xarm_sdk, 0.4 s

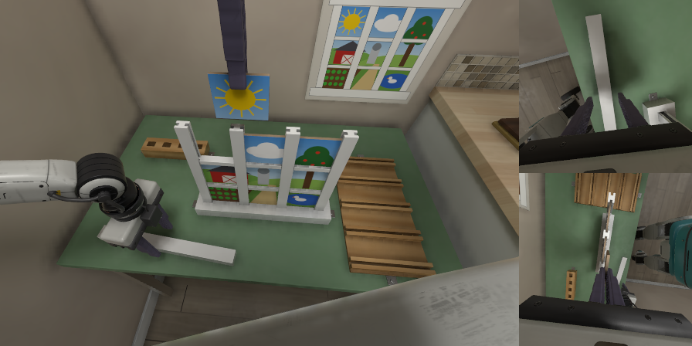R 450 -49 1161, -1 -1 -100, -96 29 1, 5. L 391 182 799, 0 0 -100, 92 -38 0, 60. Base. Head -12 53. Camera 143 -15 1338, 59 -12 -80, -21 -98 0
right.set_servo_cartesian([450.4, -48.9, 1161.0, 179.5, -0.6, -106.7])
right.set_gripper_position(31)
left.set_servo_cartesian([390.6, 182.4, 799.3, 179.9, -0.2, 67.6])
left.set_gripper_position(396)
base.move(0.0, 0.0, 0.0)
head.move(-11.9, 53.1)

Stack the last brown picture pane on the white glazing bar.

right.set_servo_cartesian([477.7, 8.9, 1143.2, 180.0, 0.0, -106.7])
right.set_gripper_position(0)
left.set_servo_cartesian([390.7, 182.3, 799.5, 179.9, -0.1, 67.6])
head.move(-11.8, 53.1)
